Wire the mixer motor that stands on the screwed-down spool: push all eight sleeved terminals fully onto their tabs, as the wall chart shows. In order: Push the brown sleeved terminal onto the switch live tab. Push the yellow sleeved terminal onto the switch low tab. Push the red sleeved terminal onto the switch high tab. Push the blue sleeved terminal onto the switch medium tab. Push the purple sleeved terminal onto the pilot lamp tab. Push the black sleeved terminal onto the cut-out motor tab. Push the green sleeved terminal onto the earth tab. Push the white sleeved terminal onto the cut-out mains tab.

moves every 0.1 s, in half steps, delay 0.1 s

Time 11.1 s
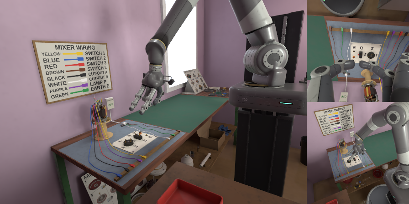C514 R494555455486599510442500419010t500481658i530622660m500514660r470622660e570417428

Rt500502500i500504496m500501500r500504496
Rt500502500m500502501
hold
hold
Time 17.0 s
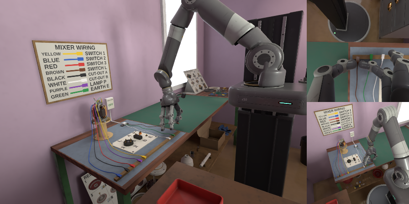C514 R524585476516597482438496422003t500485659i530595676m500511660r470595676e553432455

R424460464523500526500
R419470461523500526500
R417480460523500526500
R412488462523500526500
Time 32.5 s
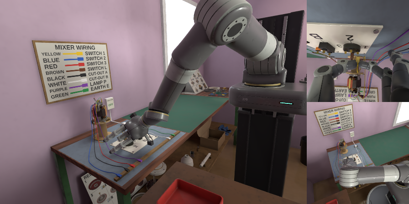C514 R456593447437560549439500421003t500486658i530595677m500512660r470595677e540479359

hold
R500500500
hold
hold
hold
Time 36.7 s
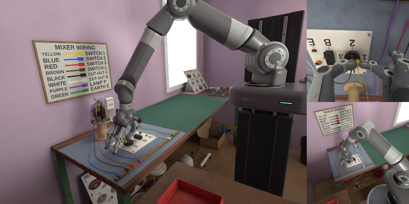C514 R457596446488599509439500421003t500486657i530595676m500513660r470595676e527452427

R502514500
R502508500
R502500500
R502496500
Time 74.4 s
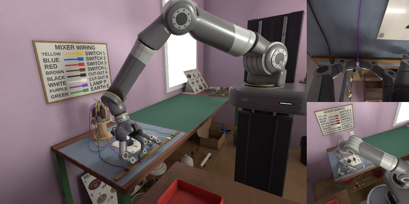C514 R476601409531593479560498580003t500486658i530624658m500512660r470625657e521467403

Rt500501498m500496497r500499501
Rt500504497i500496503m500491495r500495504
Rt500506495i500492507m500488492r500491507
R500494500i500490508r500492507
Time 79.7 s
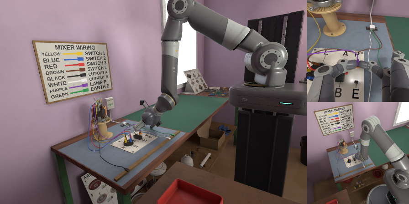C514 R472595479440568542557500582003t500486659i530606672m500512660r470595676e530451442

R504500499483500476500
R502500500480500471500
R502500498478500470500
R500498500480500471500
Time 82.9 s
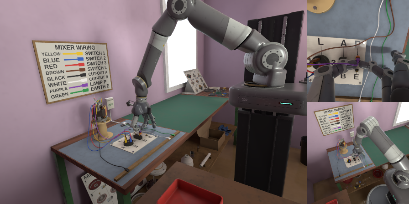C514 R473597478489599508558500582002t500486659i530600674m500512661r470595676e530450437

hold
Rt500516489i500497501
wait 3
Rt500508495m500487492
Rt500499500m500499500
Rt500498500m500501500
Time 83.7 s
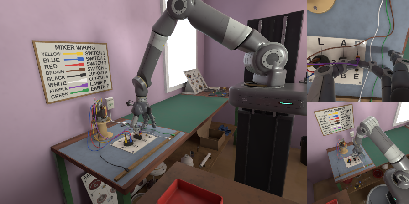C514 R473597478489599508558500582002t500486659i530594676m500512661r470595676e530450437

Rt500497500m500503500
Rt500496500m500504500
Rt500497500i500510495m500503500r500510495
Rt500499499i500519489m500501499r500517491
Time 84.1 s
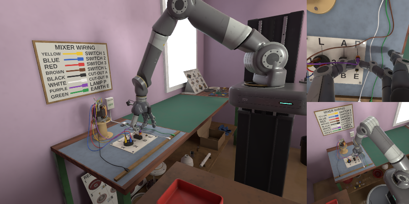C514 R473596478488599508558500582008t500483659i530594676m500514661r470595676e530450437

Ri500523486r500517491
Ri500519487r500516489
Ri500513490r500514490
Ri500508494r500511491
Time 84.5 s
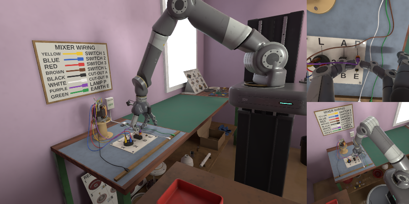C514 R473596478489599508558500582009t500483658i530618662m500515660r470614665e530450437

Rt500501500r500507494
Ri500502498r500502498
R503494497r500505496
R508486494r500505496
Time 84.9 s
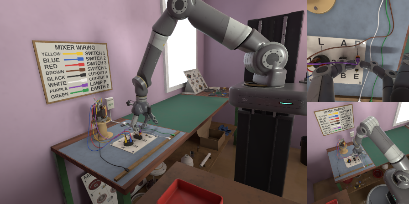C514 R473596478489599508558500582008t500483658i530623658m500515660r470620661e530449437

R519476488i500505496r500504496
R530466478i500505496r500501499
R531460462499502496500r500501499
R524462442494502490500r500503497
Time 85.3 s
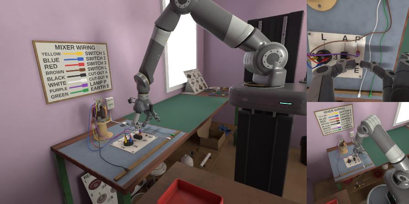C514 R478590474489599508558500582008t500483658i530623658m500515660r470622659e535442432

R510470422491504486500e513482460
R497480413489504485500e502494457
R488488407489504485500e494506455
R483494404489504485500e489514459
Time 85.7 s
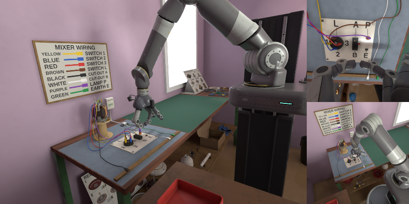C514 R480584456498600501560501580008t500483658i530625657m500515660r470622659e537440423

R481498405489502485500e486518462
R481500405489502485500e483522467
R480504407491504486500e480526471
R478504407491504486500
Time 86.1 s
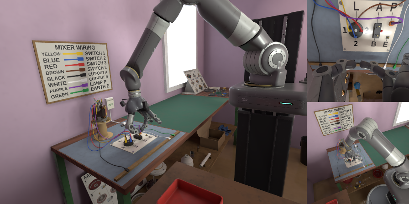C514 R476583435509599494562500578008t500483658i530625657m500515660r470622659e533444414

R476506406489502485500
R474510408489504487500
R475512410489504487500
R476514415489504487500
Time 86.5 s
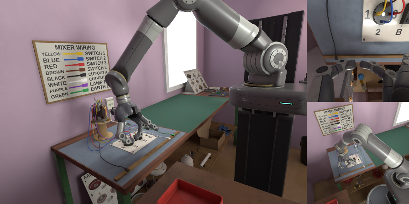C514 R471585414519597486565498576008t500483658i530625657m500515660r470622659e528453408

R479516423489504487500
R482518436489504487500
R486518454490502490500
R490520471
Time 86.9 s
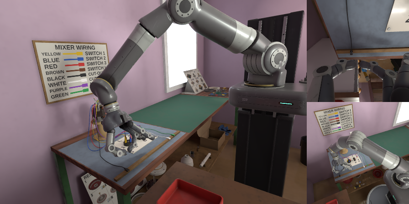C514 R466589398529593478566497575008t500483658i530625657m500515660r470622659e522463405

R495516485
hold
hold
hold
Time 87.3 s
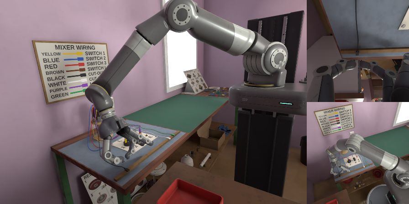C514 R465591395530593477566497575008t500483658i530625657m500515660r470622659e522465405

hold
hold
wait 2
R500524498500502500500
R500546498500504500500
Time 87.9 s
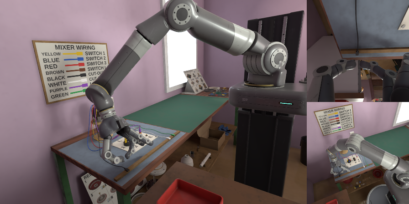C514 R465592395529593477566498575008t500483658i530625657m500515660r470622659e521466405

R500546500
R500530502
R500516500
R500510500
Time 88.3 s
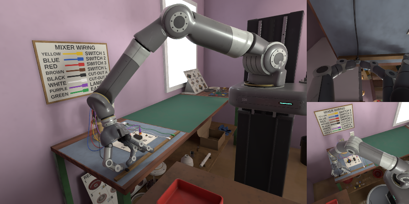C514 R465600395530593476567498574008t500483658i530625657m500515660r470622659e519471405

hold
hold
Rt500504500m500496500r500503497
Rt500505500m500495500
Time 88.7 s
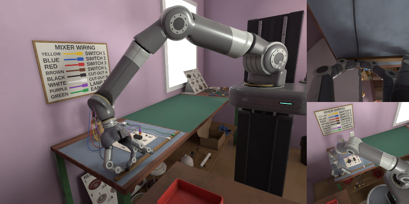C514 R465601395529593476568498574007t500484658i530625657m500514660r470622659e519472405

Rm500495500
Rt500501500m500498500r500503497
Rt500502498i500499501m500495497r500502498
Rt500504496i500495504m500491494r500499501
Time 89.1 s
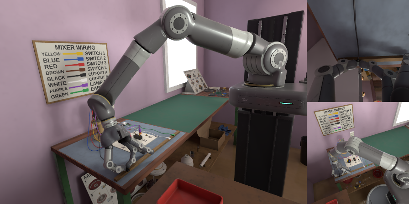C514 R465601395529593476568498574003t500486659i530625657m500512661r470621660e519471405

R500500500t500507495i500492507m500488492r500495504
R500494500i500492506m500489493r500492506
R500486500i500492506m500488494r500491506
R500474500i500492506r500492506e507480506
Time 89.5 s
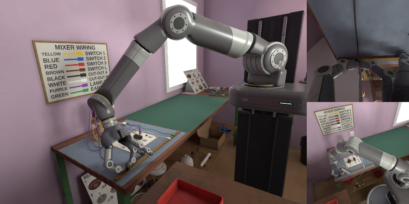C514 R465600395529593476568498574003t500486658i530617664m500512660r470615665e519471405

R500466500i500492505r500492505e509476506
R500466500i500492505r500492505
R500472500i500492505r500496502
R500484498i500492505r500495503
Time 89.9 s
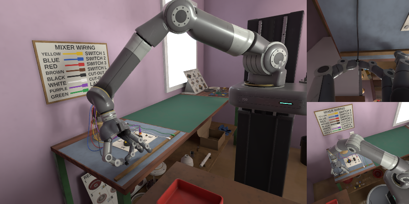C514 R465593395529593476568498574003t500485658i530606671m500512660r470604672e521466406

Ri500492504r500495502
R500500500
hold
Ri500496502r500495502
hold
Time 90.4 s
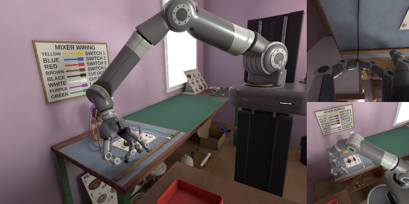C514 R465592395529593476568498574003t500485658i530598675m500512660r470599674e521465406

hold
R504474509509498512500
R507448524519498525500
R512436548522496528500
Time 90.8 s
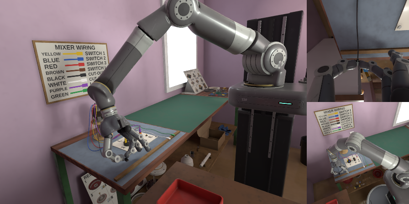C514 R466587397520596483567499574003t500485658i530595676m500512660r470595676e527456403

R512444573522496528500
R510460591522498528500
R514472600523496526500
R514482602523496526500
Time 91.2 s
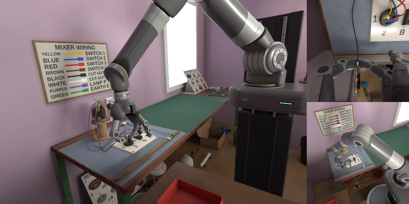C514 R468577417500600499565501576003t500485658i530595676m500511660r470595676e539441402

R510492607522496528500
R510502607522498528500
R510508607522498528500
R507518606522498528500
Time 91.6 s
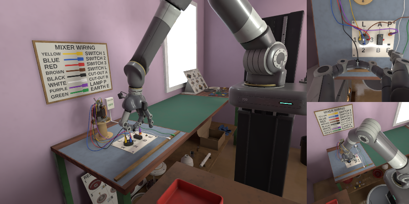C514 R470577441479597515563502578003t500485658i530595676m500511660r470595676e544435406

R503526603522498528500
R499536592524496528500
R496542579524496528500
R493546558522498530500e456542523
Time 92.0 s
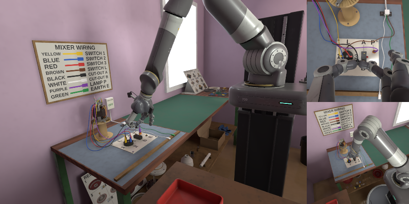C514 R469584461459586530560501580003t500485658i530595676m500511660r470595676e539438416

R491546539522498530500e451554501
R492536519522496530500e452560485
R496526509520496527500
R500516502512498517500
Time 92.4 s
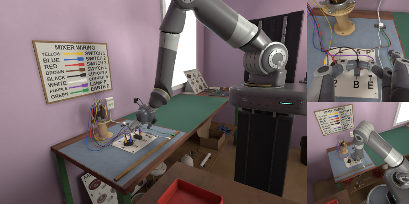C514 R467591467443572539558501581003t500485658i530595676m500511660r470595676e531447415

hold
hold
hold
hold
hold
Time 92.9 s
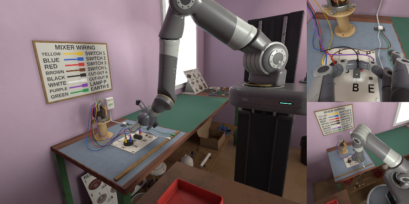C514 R467592468439568542558501582003t500485658i530595676m500511660r470595676e528452413

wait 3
R498504500502500502500
R498508500503500505500
R498508500
R500508500
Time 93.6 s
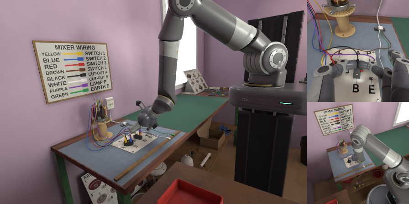C514 R467593467438566543558501582003t500485658i530595676m500511660r470595676e527454413

R504504499498500498500
R505500495495500495500
R505498495489500485500
R503498497483500476500
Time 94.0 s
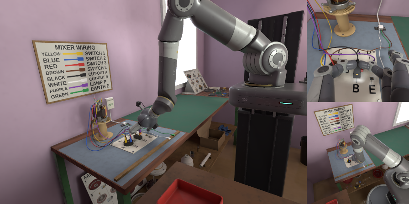C514 R468594467440569541558502582003t500485658i530595676m500512661r470595676e528451415

R500496500480500471500
R500496500480498469500
R502498500480498469500
R502498500478500468500
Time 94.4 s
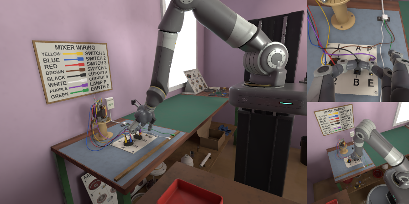C514 R468593467457585530558501582003t500485658i530595676m500512661r470595676e533445423

R500498500478500468500
R498498502478500470500
R498498502478500470500
R498498502480500471500
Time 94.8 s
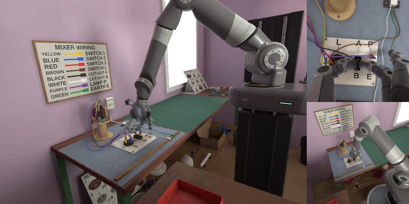C514 R468593467478596515558500582003t500485658i530595676m500511661r470595676e533445433

R500500500488500483500
R502500500
hold
hold
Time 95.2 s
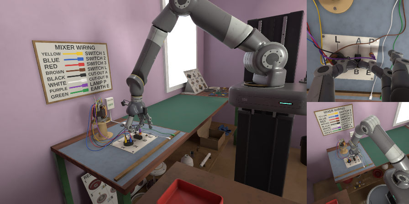C514 R468593467488599508558500582003t500485658i530595676m500511661r470595676e532447436

hold
hold
hold
R500502498t500512493i500502499m500482489r500502499
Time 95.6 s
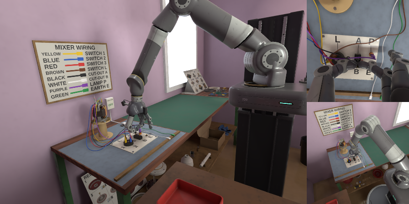C514 R468593467488599508558500582003t500485658i530595676m500511661r470595676e532447436

R500504498t500516490m500477484r500501500
R500508498i500501499m500476484
R500514500i500499500r500499501
R502518500
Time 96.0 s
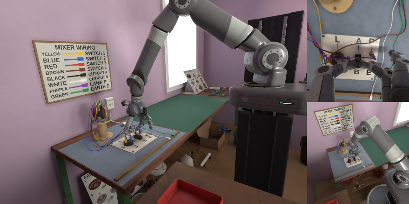C514 R468593467488599508558500582003t500486658i530596676m500512660r470596676e531447436

R502522500
R502526500
R502528500
hold
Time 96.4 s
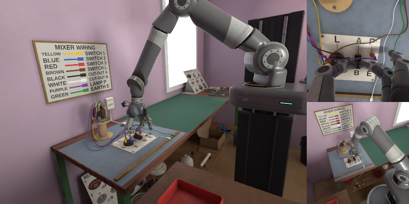C514 R468595467488599508558501582003t500486658i530595676m500512660r470595676e531448436

hold
R500514500
R500508500
R500500500
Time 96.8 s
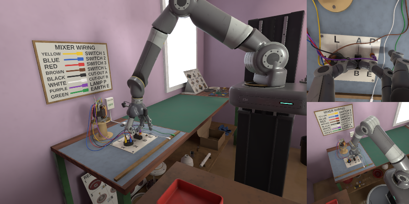C514 R468595467488599508558501582003t500486658i530595676m500512660r470595676e531448436

R500496500
R500496500
R500496500
Rt500517489m500475483r500499500
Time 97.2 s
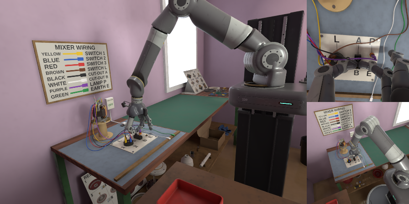C514 R468595467488599508558500582002t500486659i530595676m500512661r470594677e531448436

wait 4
Rt500515490i500502499m500476484r500503498
Rt500508494i500514493m500486491r500515492
Rt500500498i500522487m500498497r500522488
Rt500497499i500520487m500503499r500519488
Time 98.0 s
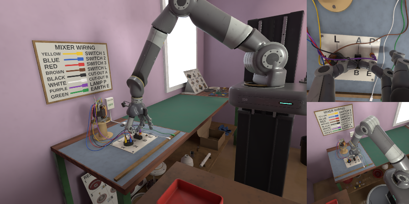C514 R468595467488599508558500582002t500486659i530606670m500512661r470607670e531448436

Rt500497498i500516489m500503498r500516489
Rt500497499i500511491m500504499r500507494
Rm500502500
Rt500499500r500505496
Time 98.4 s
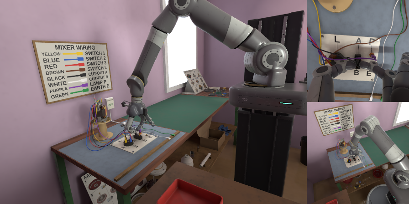C514 R468594467488599508558500582008t500483657i530621660m500515660r470618663e531448436

Rr500505496
Ri500503497
Ri500503497m500499500r500504496
Ri500506495r500503497
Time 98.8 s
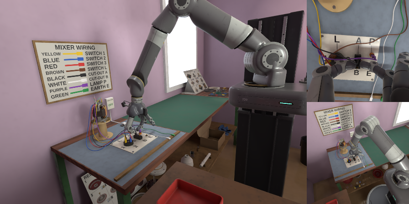C514 R468594467488599508558500582009t500483657i530619662m500515660r470622659e531448436

hold
R503494497
R510486494
R520476486
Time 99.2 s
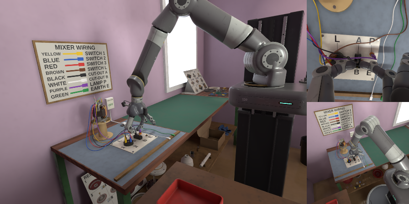C514 R469593466488599508558500582008t500483657i530624657m500514660r470625657e532446435

R530466478
R542460477497500493500e534460493
R558460480489502483500e533464508
R570468489485504478500e529474515
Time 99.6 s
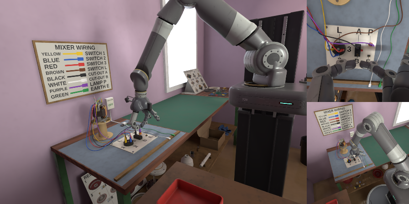C514 R479585461493600505558500581008t500483657i530625657m500514660r470625657e539438434

R582482498485502476500e523482524
R589494506485502476500e516490530
R589504514483504476500
R587512516483504476500
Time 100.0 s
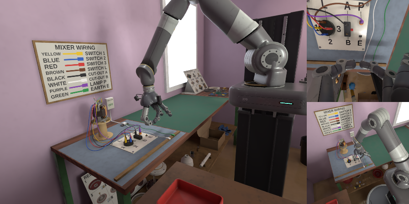C514 R498583462510599494560499580008t500483657i530625657m500514660r470625657e544435439

R580518516483504476500
R572524516483504476500
R558528515483502476500
R541528511488502481500
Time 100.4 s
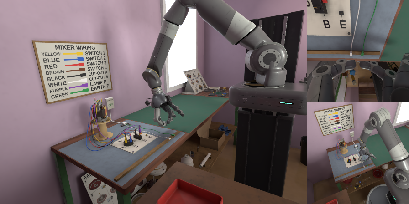C514 R514587465527594481562498579008t500483657i530625657m500514660r470625657e541440447

R525526506
R514518503498500498500
hold
hold
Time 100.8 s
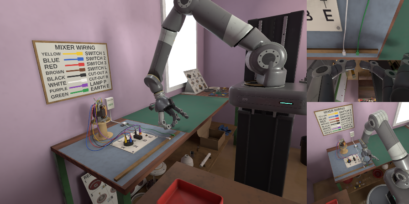C514 R518591466531593478562498578008t500483657i530625657m500514660r470625657e539443450

hold
hold
hold
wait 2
R500524500
